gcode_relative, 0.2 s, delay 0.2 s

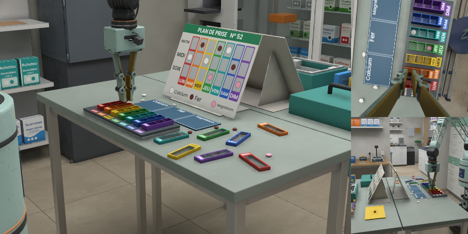R 705 408 71, -1 1 -100, -100 0 1, 14. Base. Camera -242 -1112 546, 58 76 -30, 79 -61 -1

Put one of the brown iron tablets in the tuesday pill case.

G91 G1 X0.6 Y-0.2 Z-1.2 A0.0 B0.0 C0.0 S12.7
